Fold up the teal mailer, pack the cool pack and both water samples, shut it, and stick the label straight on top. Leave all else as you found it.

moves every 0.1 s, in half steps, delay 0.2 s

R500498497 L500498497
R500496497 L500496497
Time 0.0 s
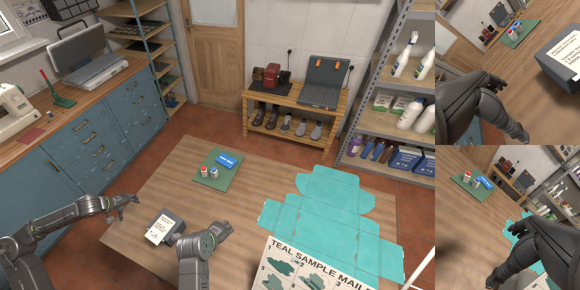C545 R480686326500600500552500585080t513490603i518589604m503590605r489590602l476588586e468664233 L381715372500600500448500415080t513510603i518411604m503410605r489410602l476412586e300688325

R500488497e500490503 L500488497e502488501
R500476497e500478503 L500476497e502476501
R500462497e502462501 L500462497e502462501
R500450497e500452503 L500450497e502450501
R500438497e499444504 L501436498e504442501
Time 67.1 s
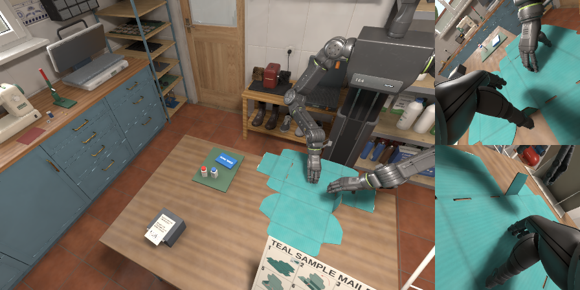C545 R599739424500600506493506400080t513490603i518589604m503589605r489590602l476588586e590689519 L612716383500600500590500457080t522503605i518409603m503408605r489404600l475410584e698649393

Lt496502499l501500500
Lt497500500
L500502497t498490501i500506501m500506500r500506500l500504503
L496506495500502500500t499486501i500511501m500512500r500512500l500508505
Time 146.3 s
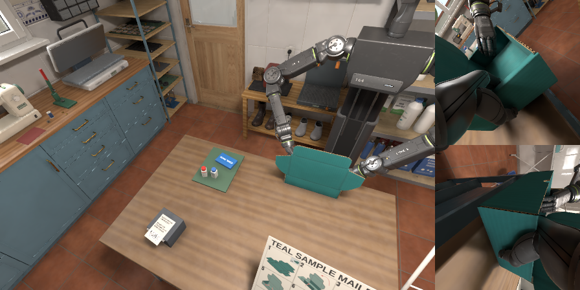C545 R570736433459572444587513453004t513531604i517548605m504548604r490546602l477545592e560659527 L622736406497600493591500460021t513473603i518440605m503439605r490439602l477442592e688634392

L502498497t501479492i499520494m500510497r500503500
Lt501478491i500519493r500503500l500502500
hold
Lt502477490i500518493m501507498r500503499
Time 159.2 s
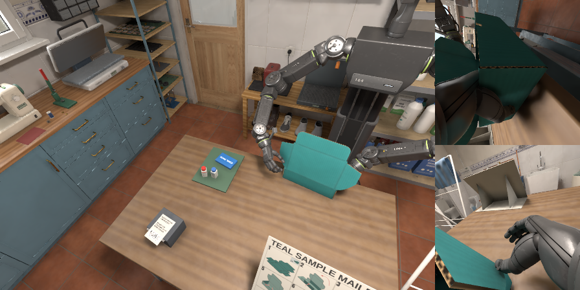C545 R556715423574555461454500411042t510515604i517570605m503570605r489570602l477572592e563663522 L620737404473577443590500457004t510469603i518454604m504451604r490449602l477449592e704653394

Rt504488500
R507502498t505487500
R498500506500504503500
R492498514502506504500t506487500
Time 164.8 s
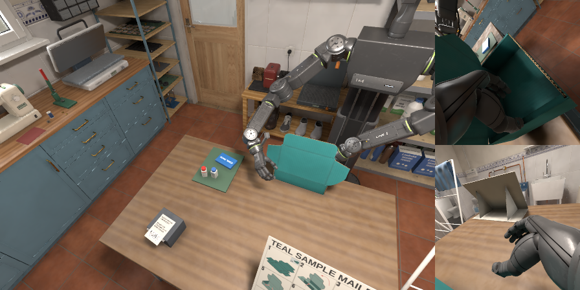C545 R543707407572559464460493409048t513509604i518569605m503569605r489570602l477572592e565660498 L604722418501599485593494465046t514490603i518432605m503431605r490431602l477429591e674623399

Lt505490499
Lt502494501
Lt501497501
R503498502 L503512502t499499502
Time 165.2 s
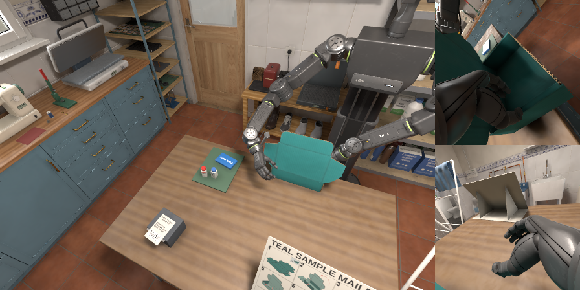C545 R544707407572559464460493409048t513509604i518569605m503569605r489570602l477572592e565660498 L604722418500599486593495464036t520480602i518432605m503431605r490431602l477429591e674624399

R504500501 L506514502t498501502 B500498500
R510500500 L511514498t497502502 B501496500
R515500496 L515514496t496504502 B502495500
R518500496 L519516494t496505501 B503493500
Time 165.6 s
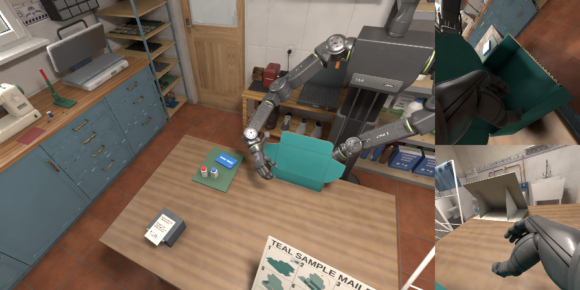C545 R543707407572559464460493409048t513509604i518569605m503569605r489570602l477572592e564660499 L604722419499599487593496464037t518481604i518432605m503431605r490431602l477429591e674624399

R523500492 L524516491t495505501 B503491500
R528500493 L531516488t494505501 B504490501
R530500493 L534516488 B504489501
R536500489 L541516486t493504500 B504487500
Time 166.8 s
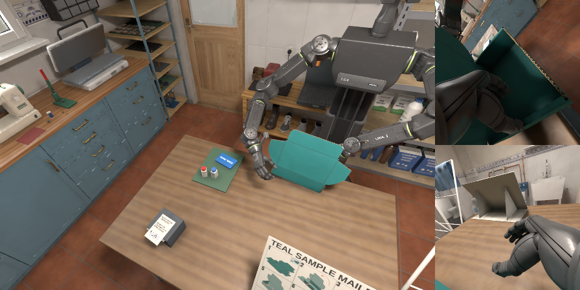C545 R543707407572559464460493409048t513509604i518569605m503569605r489570602l477572592e549663509 L603722419500599487593495465050t511494604i518432605m503431605r490431602l477429591e674626395

R544500488e499496502 L546512485t498493500 B505485500
R541500489 L545512487t498494500 B505486500
R537500491 L542512487t498495500 B504487500
R534500491 L540514487t498497500 B504488500
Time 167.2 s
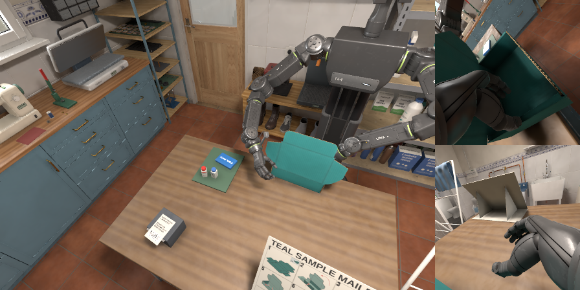C545 R543707407572559464460493409048t513509604i518569605m503569605r489570602l477572592e543663512 L603722419499599486593496464044t511488604i518432605m503431605r490431602l477429591e674626394

R533500493 L537514488t499499500 B504489500
R530498493 L533514490t499501500 B503491500
R525500494 L527514490t499502501 B502493500
R521498496 L523514492t499503501 B502495500
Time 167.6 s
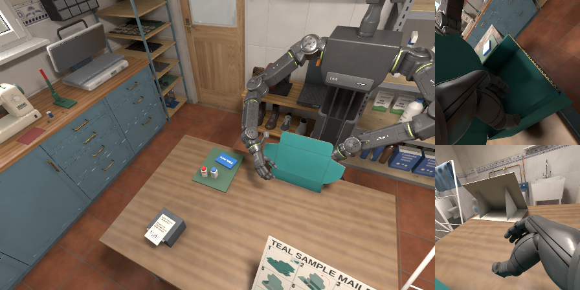C545 R543707407572559464460493409048t513509604i518569605m503569605r489570602l477572592e537663513 L603722419499599486593496464041t512485604i518432605m503431605r490431602l477429591e674626394

R515498496 L520514493t499503501 B501496500
Lt500503501
hold
hold
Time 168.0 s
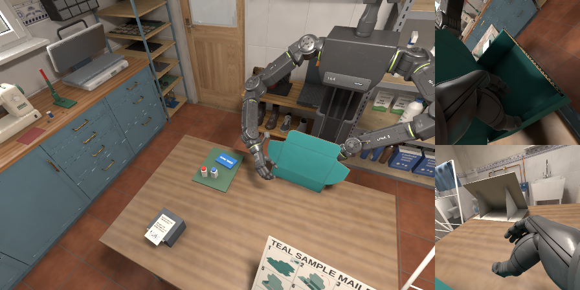C545 R544707407572559464460493409048t513509604i518569605m503569605r489570602l477572592e535663514 L604722419500599486593495464047t511491605i518432605m503431605r490431602l477429591e675626394

Lt502495500
R503500500 Lt502494500
Lt503493500
Lt503493500
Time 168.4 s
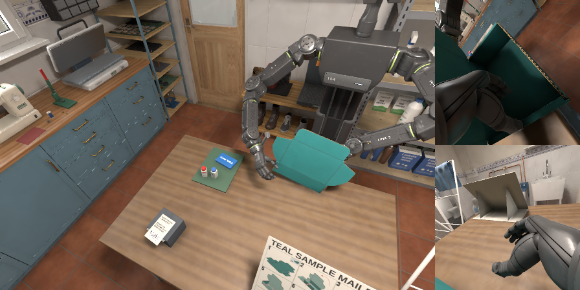C545 R544707407572559464460493409048t513509604i518569605m503569605r489570602l477572592e534663514 L604723418500599486593496464050t510494605i518432605m503431605r490431602l477429591e675626395

Lt503492500
Lt504492500
hold
Lt504493500
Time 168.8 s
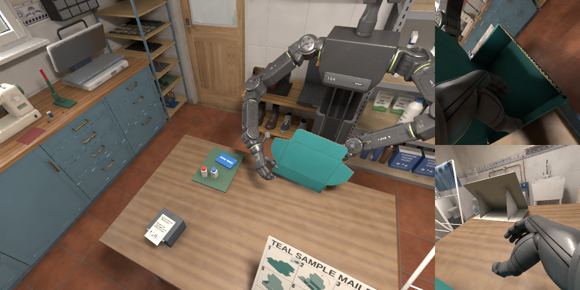C545 R544707407572559464460493409048t513509604i518569605m503569605r489570602l477572592e535663514 L604723418500599486593495464048t511492604i518432605m503431605r490431602l477429591e675626395

Lt504493500
hold
Lt505493500
L502500501500500500500
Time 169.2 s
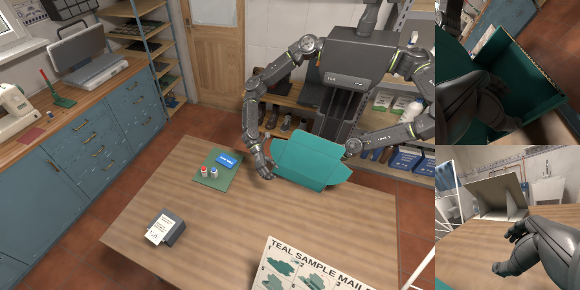C545 R544707407572559464460493409048t513509604i518569605m503569605r489570602l477572592e535663514 L604722418500599486593495464046t511490604i518432605m503431605r490431602l477429591e675626395

hold
hold
Lt504500501
Lt503503501
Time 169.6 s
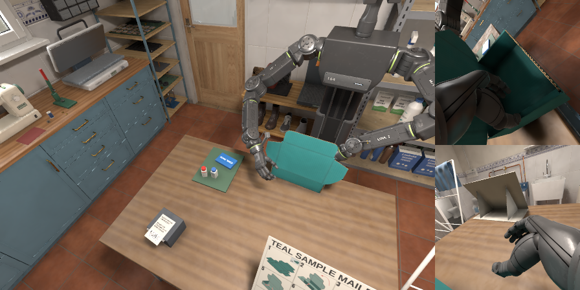C545 R544707407573559464460493409048t513509604i518569605m503569605r489570602l477572592e535663514 L604722418500599486593495464039t513483604i518432605m503431605r490431602l477429591e674625395

Lt503506501
Lt503507501
Lt503508501
L503502500t501507500
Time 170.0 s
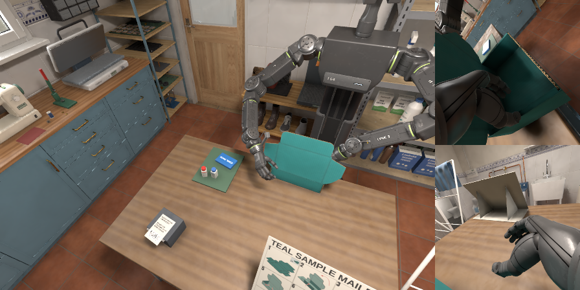C545 R544707407573559464460493409048t513509604i518569605m503569605r489570602l477572592e534663514 L604722418500599486593495464039t514483604i518432605m503431605r490431602l477429591e675625395

R498498503 L502494501t498501500i500503500m500503500r500503500l500503500
R484498511503500500500 L500476503t497494499m500501500
R471498518 L492460507502500501500t498484498i499507500m500503500r500505500l500505500
R459498524506498499500 L475458516503502502500t498496500i500504500m500504500r500504500l500505500
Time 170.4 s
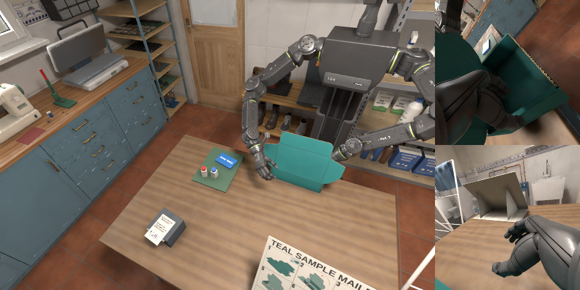C545 R544707407573559464460493409048t513509604i518569605m503569605r489570602l477572592e534663514 L604722418500599486593495464044t515490605i518433605m503433605r490433602l477431591e675626395

R454500528506498499500 L457472527506504505500t499497500i500505500m500510500r500505500l500506500
R451500528506498499500 L440496533508506506500t499499501i500505500m500505500r500505500l500506500
R452500527506498499500 L432520537509504504500t500497500i500505500m500505500r500505500
R452500527507498500500 L432544534509502502500t500498500i500502500m500501500r500504500
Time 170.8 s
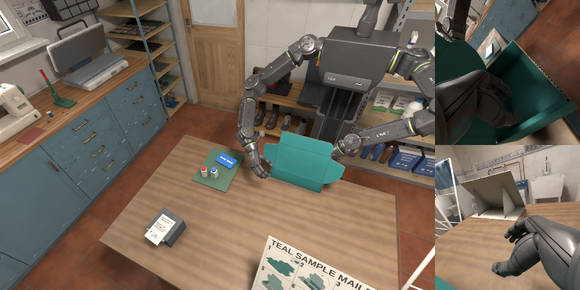C545 R537707410573559466460496408048t513509604i518569605m503569605r489570602l477572592e534662515 L600717421498599488593497463030t513482604i518439605m503439605r490438602l477437591e673621395

R455498526507498500500 L437560530507502500500t501486496i500507498m500505499
R468498519 L450574523508500499500t500499500i500501500m500502500
L465580516508500499500t500494499i500504500m500502500
L481578508508500499500t500506502i500498501m500499501
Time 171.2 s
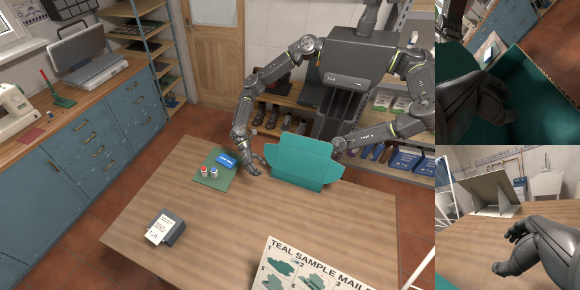C545 R530707414574560469461499408048t513509604i518569605m503569605r489570602l477572592e533661516 L589723426498600493592499461016t513473603i518445604m503443605r490443602l477440591e662626398

L490570503506500499500t500504501
L497558500506500499500
L502548501507500498500
R503498502 L502534501514500495500i500499500
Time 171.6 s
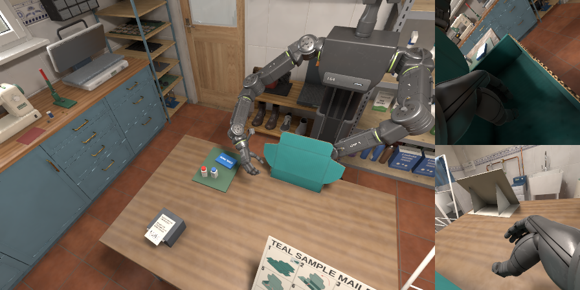C545 R528707415574560469462500408048t513509604i518569605m503569605r489570602l477572592e533660516 L586735427499600498592500461020t513477604i518444605m503443605r490443602l477441591e654635402

L500520497518500493500e464502521
L500512497524500491500e471506518
L502512497530500487500e481518516
L504512495534500485500t500498500e486526515
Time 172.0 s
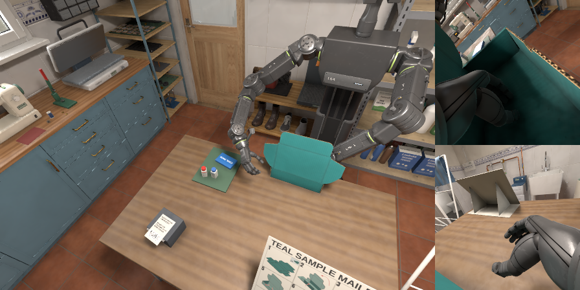C545 R529707416574560469462500408048t513509604i518569605m503569605r489570602l477572592e533660516 L585739427501600505592501461023t513480605i518443605m503444605r490443602l477441591e648636405

L505512496534500485500t500497500e492532514
L507512498524500488500e497530510
Le497524508
Lm501497502r499499502
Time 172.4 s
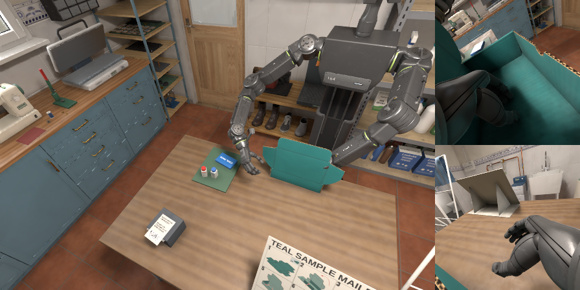C545 R528707415574560469462500408048t513509604i518569605m503569605r489570602l477572592e533660516 L585739427508597521592501461022t513479605i518443605m503445604r490443601l477441591e646638407

Lt500500499
Lt500501500m501496503
hold
Lm500495502
Lr499498503
hold
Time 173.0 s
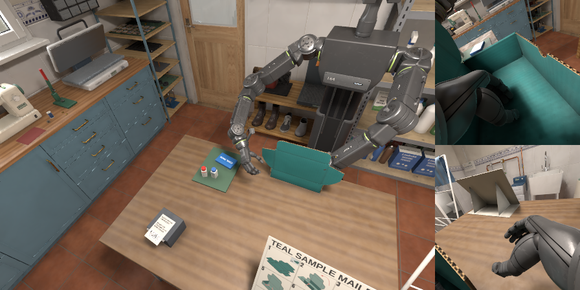C545 R528707416574560469462500408048t513509604i518569605m503569605r489570602l477572592e533660516 L585739427509597524592501461021t513478605i518443605m504445605r490443601l477441591e646639408

R504498498 Lm499494502
Lm499495502
Lm499495502r499498503
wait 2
R510500513502496501500
R521502526500492503500
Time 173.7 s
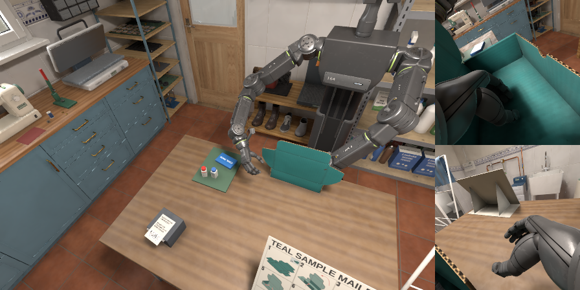C545 R529707415574560469462500408048t513509604i518569605m503569605r489570602l477572592e533660516 L585739427509597524592501461022t513478605i518443605m503443605r490444602l477441591e646639408

R528502539 Lr498497502
R529502544498496499500e491494548
R531500546499502494500
R533500545498506493500
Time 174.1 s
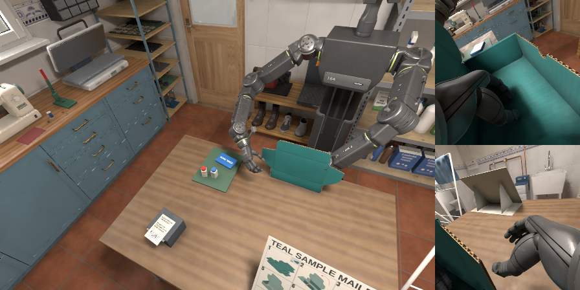C545 R531707419574561472464500407048t513509604i518569605m503569605r489570602l477572592e532660519 L585739427509597524592501461023t513478605i518443605m503443606r489444602l477441591e646639407

R538498539497508490500
R546498532496510489500 Lm500497501
R552500524496512489500 Lr499496502
R554500515496512489500t501494501
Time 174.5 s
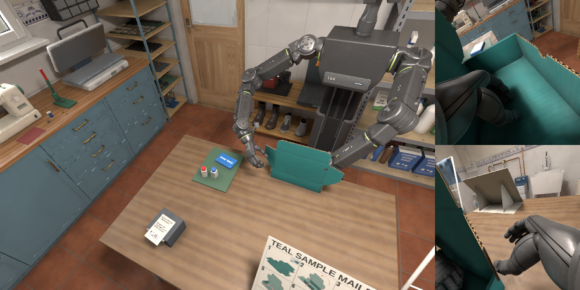C545 R536707426575558468461500408044t512513604i518569605m503569605r489570602l477572592e531659528 L585739427509597524592501461023t513478605i518443605m503443606r489443602l477441591e646639408

R543500510t501493501
R528500503499506494500t501492501
Rt502493500
Lm501497501
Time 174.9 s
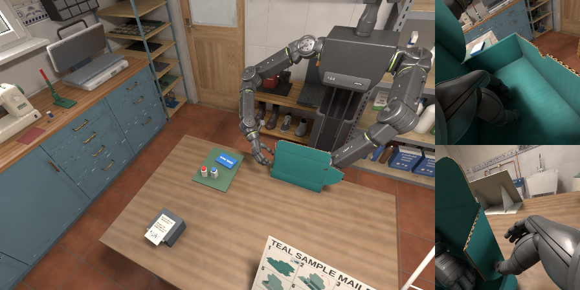C545 R543707428576554463456500410046t511511605i518569605m503569605r489570602l477572592e532660534 L585739427509597524592501461023t513478605i518443605m503443605r489443602l477441591e646639408

Rt503496500
hold
Rt503498500 Lr499495502
Rt503499500 Lm500498501
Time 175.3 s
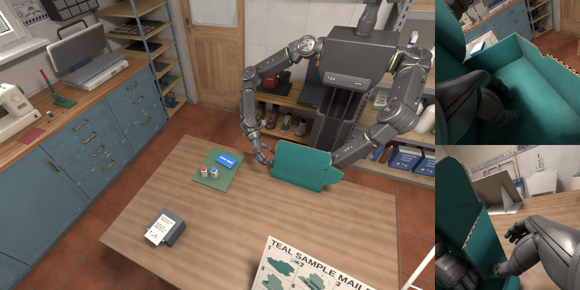C545 R544707428576553462455500411050t511507605i518569605m503569605r489570602l477572592e532660535 L585739427509597524592501461023t513478605i518443605m504443605r489443602l477441591e646639408

R504500498t502500500i500499500m500499500r500499500l500499500
R516500492497502498500t501502500 Lr499495503
R526500485496502495500t502510500i500495500m500497500r500494500l500494500 Lm499499502
R534500481496504492500t502521498i500490499m500494499r500494500
R536500479496504492500t503532493i500484497m500491498
R533500480498502493500t504532490i500482496m500488497 Lm499499501
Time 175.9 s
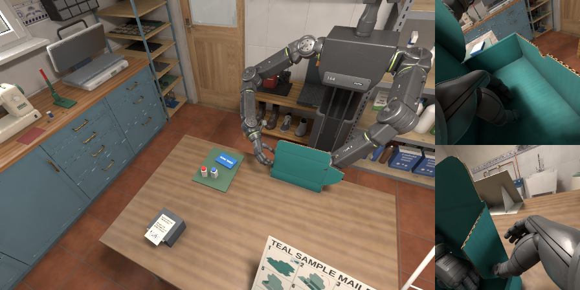C545 R545707428576552461455500411048t511507605i517568605m503568605r489568602l477570592e532660535 L585739427509597524592501461023t513478605i518443605m504443605r490443602l477441591e646639408

R530500480496502495500t503520493m500490498r500491500l499491500
R529500482498500496500t503515494i500486496m500492499
R526500482t503510496i499486496l500493500 Lr499494503
R525500484t503511496i499484495m501492499r500493500l500493500 Lr499493503
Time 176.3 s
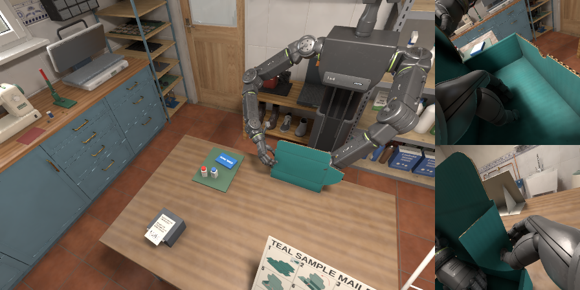C545 R550707425578548459454500411009t512535599i518556604m503556603r489562602l477564592e533663533 L585739427509597524592501461022t513478605i518443605m504443606r489444602l477441591e646639407

R524500485t503509497r500494500l500494500
R522500487t503510497i500486496m500493499r500495500l500494500 Lr499491503
R522500487t504512495i500486496r500496500l500496500
R521502486t504513494i500485495m500494498l500497500 Lm500495502r499487503
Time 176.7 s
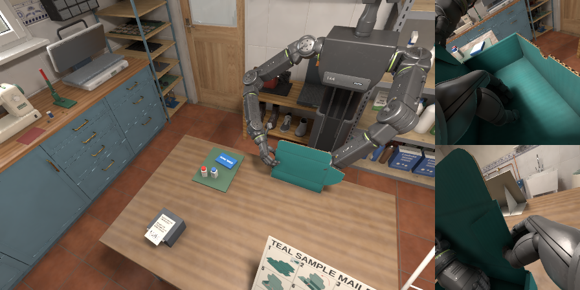C545 R552707423578547459453500412000t512538599i516551603m504551603r489552602l477554592e534663531 L585739427509597524592501461021t513478605i518443605m503445605r490446602l477441591e646639407

R521502486t504514494i500484495m501493498r501495498l500497500 Lm500493502r499485504
R520502487t504515493r501494498 Lm500492503r499483504
R520502487 Lm500491503r498482504
Rt505517492i502484493m500492497r500496498l500498500 Lm499490503r498481504
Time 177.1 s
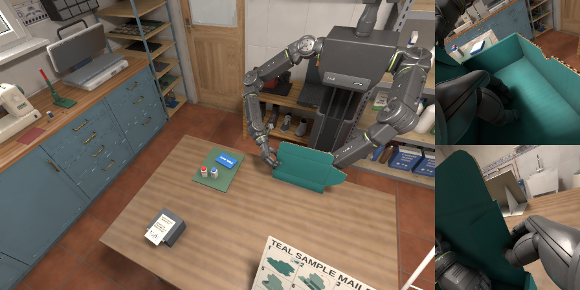C545 R553707421578547458453500412000t511537600i516550604m503550604r489549603l477549592e534664530 L585739427509597524592500462020t513478605i518443605m503448604r490449600l477441591e646639407

R517502490501498498500 Lr498480504
R510502483509498494500 Lm499490504r498480504
R505502474517498490500e487476458 Lm500490504r498479504
R501502466524498488500 Lm500489504r498479504
